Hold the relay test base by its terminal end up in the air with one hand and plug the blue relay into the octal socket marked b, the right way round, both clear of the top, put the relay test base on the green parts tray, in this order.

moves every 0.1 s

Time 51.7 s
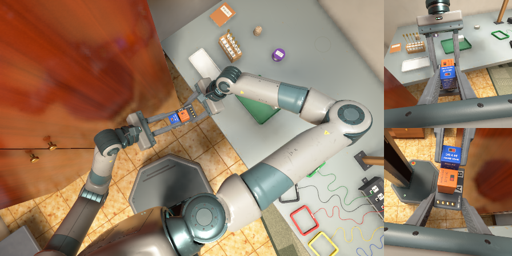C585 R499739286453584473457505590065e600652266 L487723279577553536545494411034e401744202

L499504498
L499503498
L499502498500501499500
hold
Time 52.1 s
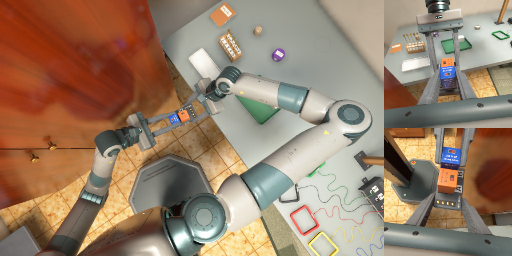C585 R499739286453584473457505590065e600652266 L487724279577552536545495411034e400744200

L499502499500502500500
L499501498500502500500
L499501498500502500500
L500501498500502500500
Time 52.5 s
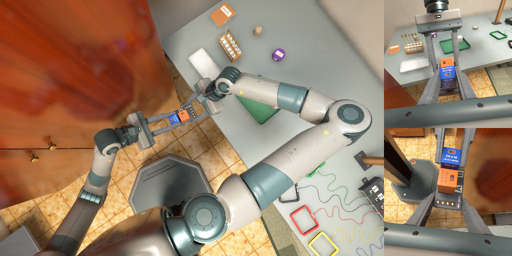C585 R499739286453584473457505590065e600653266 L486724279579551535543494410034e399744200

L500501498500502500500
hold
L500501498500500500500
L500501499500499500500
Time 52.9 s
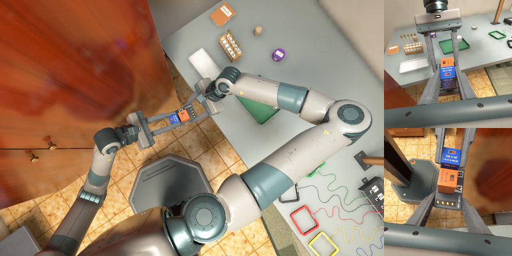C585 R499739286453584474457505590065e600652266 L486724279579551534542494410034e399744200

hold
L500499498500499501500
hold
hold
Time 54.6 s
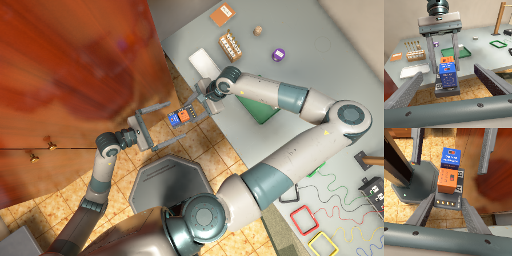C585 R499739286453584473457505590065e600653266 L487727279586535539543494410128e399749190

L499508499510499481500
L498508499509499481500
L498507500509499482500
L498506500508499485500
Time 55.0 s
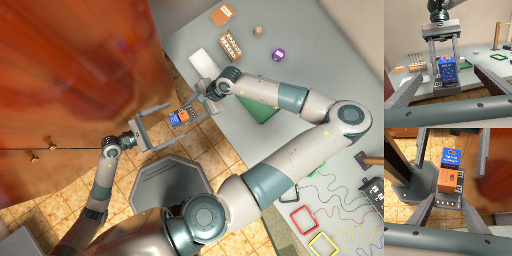C585 R499739286453584473457505590065e600652266 L486730279590512542542495410128e398752178

L498505499508499489500
L498502499515499498500
L499500499525500507500
L499499499538501517500
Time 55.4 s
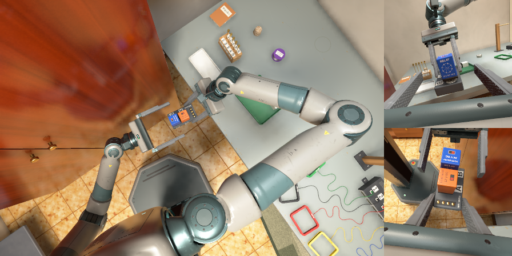C585 R499739286453584473457505590065e600652266 L486731279590502543543513410128e397753173

L500499498548501523500e482497509
L500499498554501526500
L500499498557502527500
L499499499558502527500e478495512
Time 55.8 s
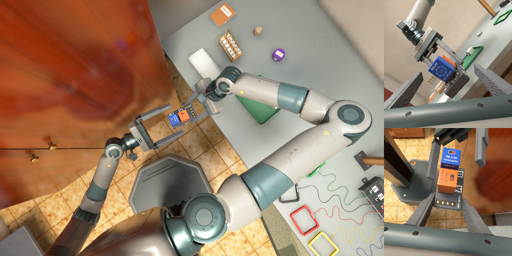C585 R499739286453584473457505590065e600653266 L486731279590503543528573438128e390752176

L499499499557502526500
L499499498550501523500
L500499499541501519500
L500499498526501513500
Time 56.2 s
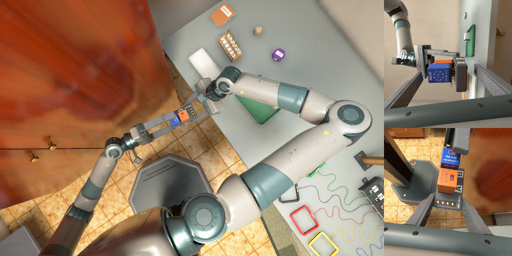C585 R499739286453584473457505590065e600653266 L486731279590502543504599488128e383750179

hold
L499499498504500502500
L499499499501500500474
L499499498
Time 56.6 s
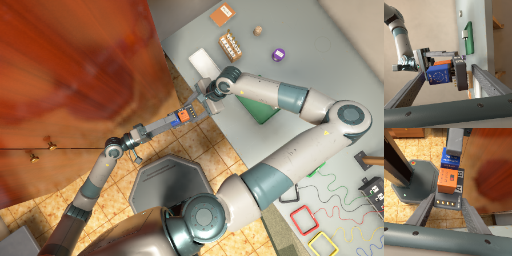C585 R499739286453584473457505590065e600653266 L486731279590502543500600495103e382749180

L500499498
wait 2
L500499498
L500499497500500500460
L500499497500500500460
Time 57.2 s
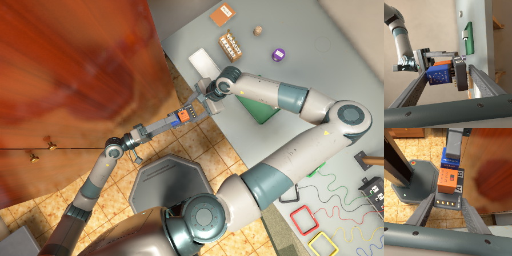C585 R499739286453584473457505590065e600653266 L486731279590502543500600495087e382749180

L500499498500500500460
L500499498500500500460
L500498499500500500460
L500498499500500500460
L500498499500500500460
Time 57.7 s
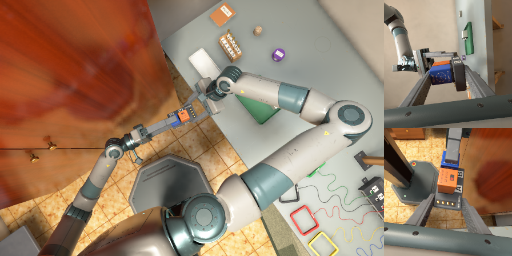C585 R498739286452583472457505590065e600653266 L486731279590503543500600494076e382750179

hold
hold
hold
hold
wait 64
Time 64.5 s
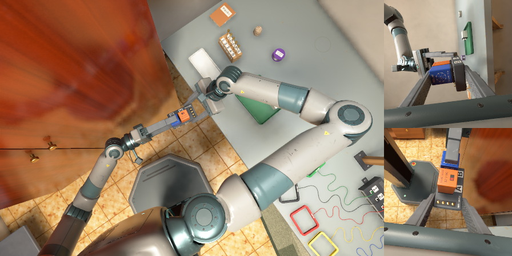C585 R499739286452583472457505590065e600653266 L486731279590503543500600494076e382750180

L500498498500500499540
L500498498500500499540
L499499498500500500534
hold
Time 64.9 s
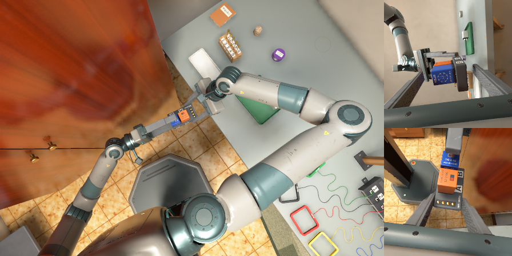C585 R499739286453584473457505590065e600653266 L486731279590502543500600494128e382750179

hold
hold
L500499499500500499500
L500499499491500495500
L500499499480499490500
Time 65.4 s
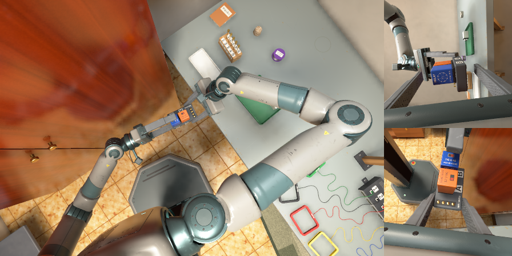C585 R499739286453584473457505590065e600653266 L486731279590502543503599489128e382750179

L500499499465499483500
L500499498454499478500e522506491
L500499498446499475500
L499499498443499474500
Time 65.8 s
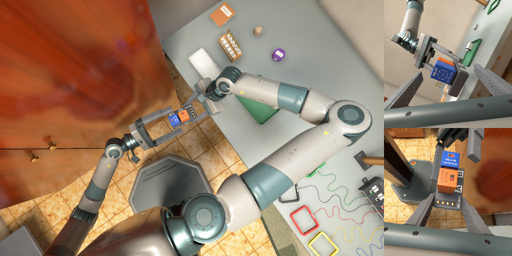C585 R499739286453584473457505590065e600653266 L486731279590502543526576441128e388751177

L499498499443498473500
L499499499443498473500
L500499499449498475500e525503492
L500499499457499479500
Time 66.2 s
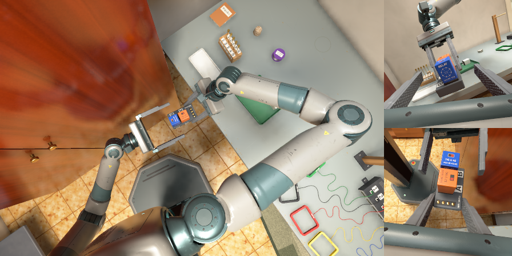C585 R499739286453584473457505590065e600653266 L486731279590502543542516411128e395753174

L500499498471499486500
L500497498485500493460
L499495498495500497460
L499492498500500499460
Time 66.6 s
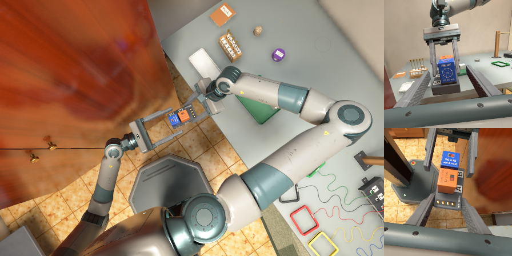C585 R499739286453584473457505590065e600653266 L486730279590502543543494410079e399753172

L499491498501500499471
L500491498
hold
L500496498
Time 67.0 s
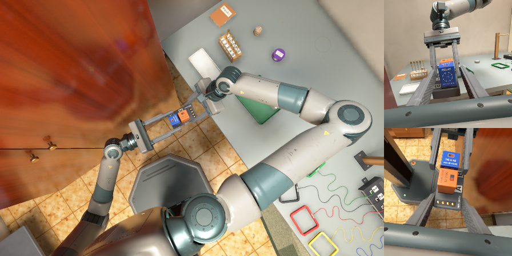C585 R499739286453584473457505590065e600653266 L487728278590501543543495410060e399753173

hold
hold
hold
L499499499500500500460
L499499499500500500460
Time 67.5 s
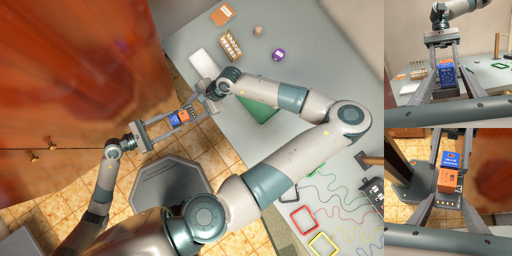C585 R499739286453584473457505590065e600653266 L487728278590501543543495410045e399753173

L499499499500500500460
L500499498500500500490
L500499498500500500490
L500499498500500500490
L500498498
hold
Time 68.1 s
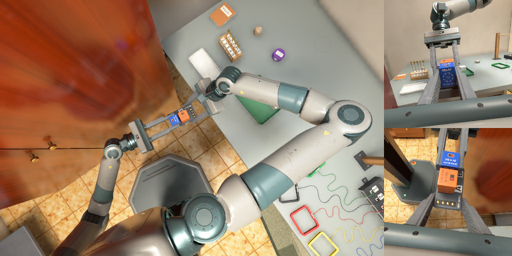C585 R499739286453584473456505590065e600653266 L486728278590501543543495410034e399753173

L500497498
L500496499
hold
hold
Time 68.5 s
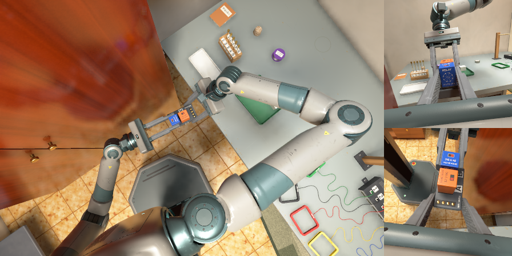C585 R499739286452583473457505590065e600653266 L486727279590502543543495410034e399753173

hold
L500497498500500499526
hold
L499499498
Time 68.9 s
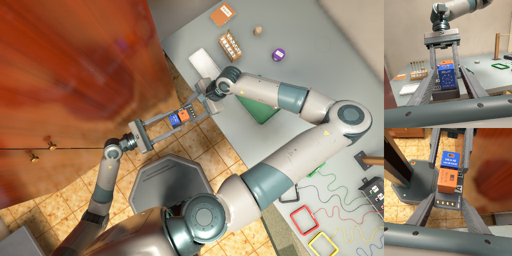C585 R499739287453584473457505590065e600653266 L487727278590501543543494410060e399753173

hold
hold
L496499497
L492499495
L483498491
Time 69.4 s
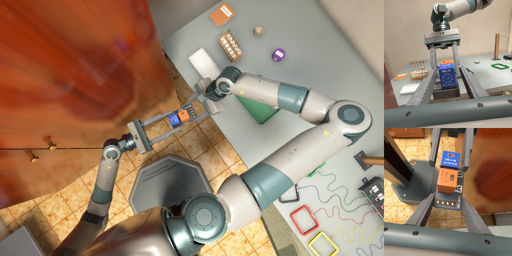C585 R499739286453584473457505590065e600653266 L485727278590501543543494410060e398753173

L474498487e484501488
L468498484e479501484
R500498499 L466498482e477500483
R505499501 L471498485e480499486
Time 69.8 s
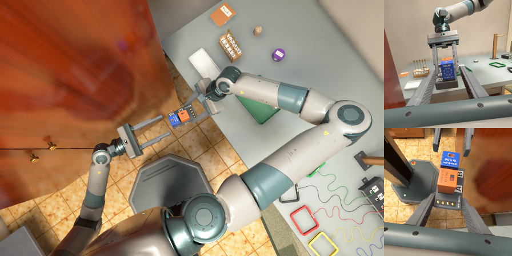C585 R499739286453584473457505590065e600653266 L475726273590501543543494410060e392753167

R513501504500499501500 L479498488
R525504509501498501500 L488498493
R537506513501497501500
R548508517501496500500
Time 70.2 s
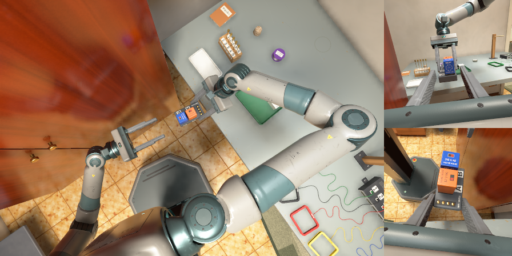C585 R507741290453584472455504589065e602651263 L471726271590501543543494410060e388753164

R555509520501496500500
R558510521501496500500
R559511522501496500500
R560511522501495500500
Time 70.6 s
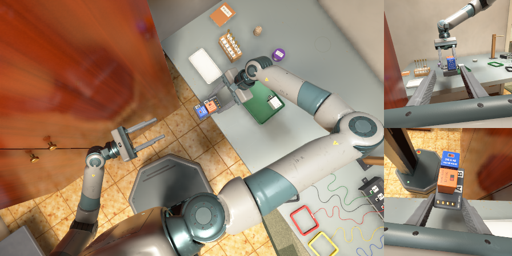C585 R527745298454584471450502587065e605649258 L471726271590501543543494410060e388753164

R560511522501495500500
R560511522501495500500
R560511522501495500500
R560511522501495500500
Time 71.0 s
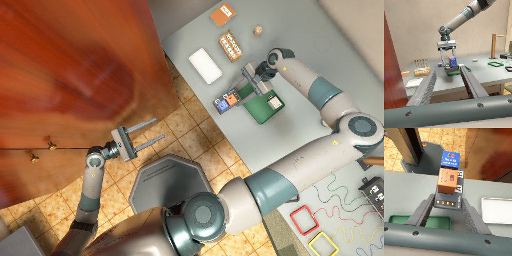C585 R548749306455584469445501583065e605649258 L471726271590501543543494410060e388753164

R560511522502495500500
R560511522502495499500
R559512521501495499500
R555510520501496499500
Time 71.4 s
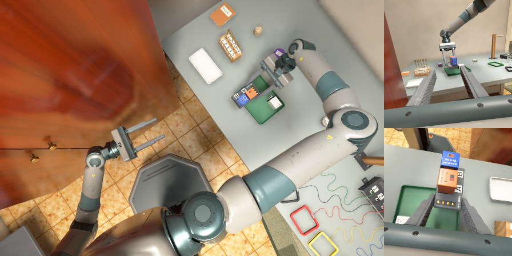C585 R568754314457584468440500580065e603652262 L471726271590501543543494410060e388753164

R548509517501496500500e487512522
R537506513e488509518
R525503509e490506514
R513501504500499499500
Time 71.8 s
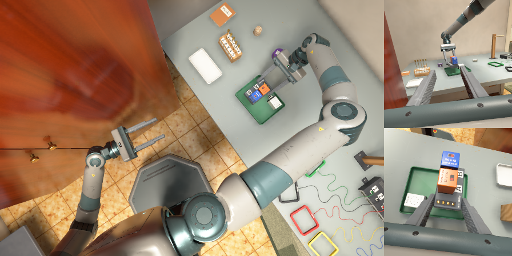C585 R580757319458585468438499578065e599655267 L471726271590501543543494410060e388753164

R505499501
hold
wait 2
R500500499
R500504499
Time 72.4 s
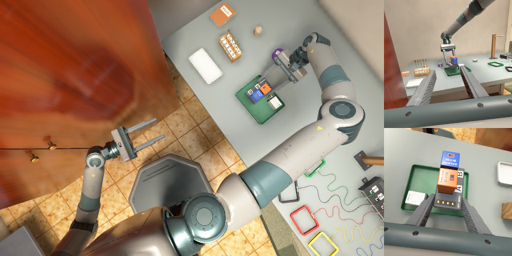C585 R581757319459585467437499578065e599656268 L471726271590501543543494410060e388753164

R501510499499499501500
R500515499
R501520499
R500521499
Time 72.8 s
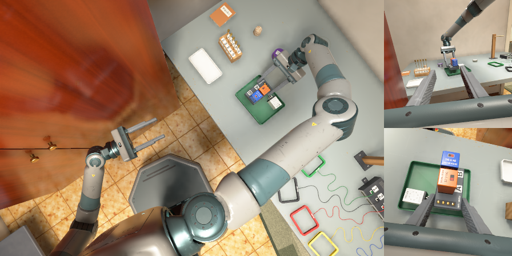C585 R582762319458584466437499577065e596658271 L471726271590501543543494410060e388753164

R500518499
R500512499
R500507498
R500503498
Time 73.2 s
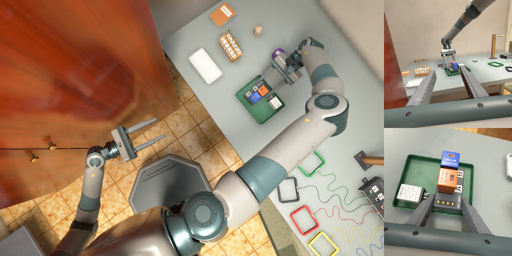C585 R582768319458585466437500577065e594662274 L471726271590501543543494410060e388753164

R499501498
hold
R499499499
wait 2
R499500498500500500512
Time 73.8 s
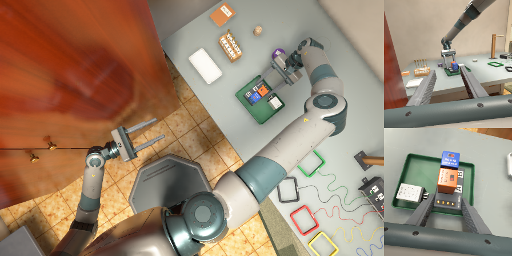C585 R582768319458585466437500577065e594662274 L471726271590501543543494410060e388753164

hold
hold
hold
R499497499
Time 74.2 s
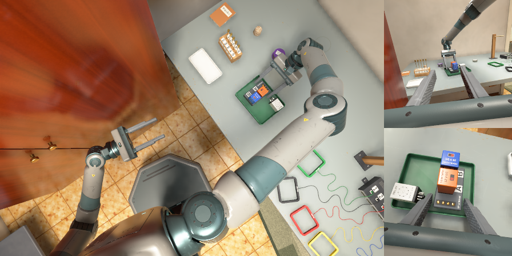C585 R582769319458584466437500577077e593662274 L471726271590501543543494410060e388753164

R500495499
R500491500
R501484500
R502476501
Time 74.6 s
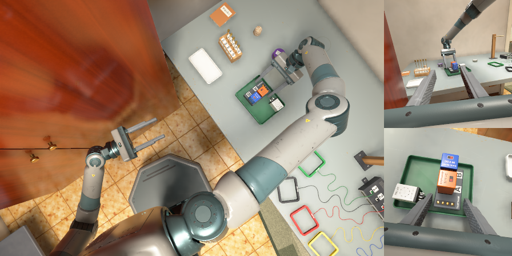C585 R582766320458585466437500577077e594661273 L471726271590501543543494410060e388753164

R505465502
R507456504
R509448506
R510444507
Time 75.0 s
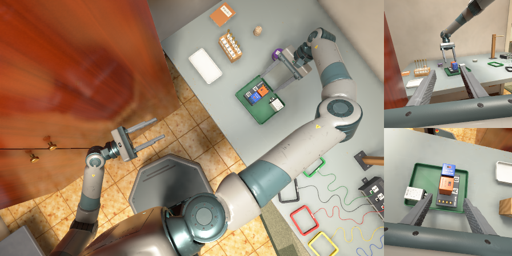C585 R585751322459585467437499577077e598656270 L471726271590501543543494410060e388753164

R510446507
R508453506
R506465504
R504476502
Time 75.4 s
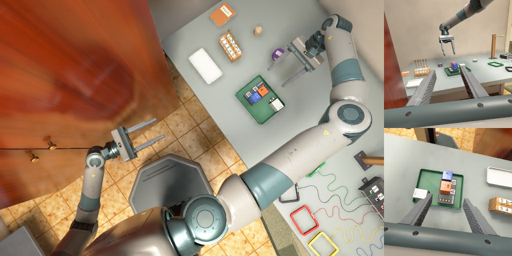C585 R588737324459585467437500577077e600652267 L471726271590501543543494410060e388753164

R502487501
hold
hold
hold
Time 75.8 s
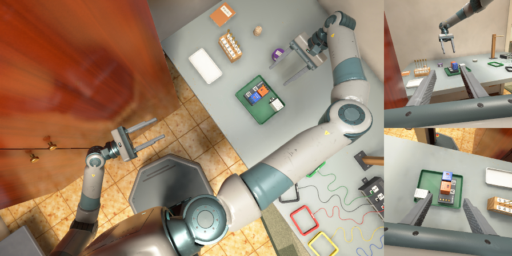C585 R588735324458585466437500577077e600652267 L471726271590501543543494410060e388753164

hold
hold
hold
hold
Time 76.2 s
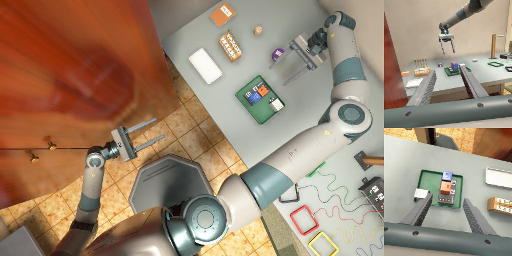C585 R588735324458584466437500577077e600652267 L471726271590501543543494410060e388753164

hold
hold
hold
hold
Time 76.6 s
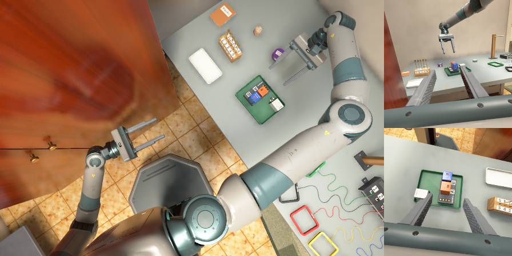C585 R588735324458584466437500577077e600652267 L471726271590501543543494410060e388753164

done
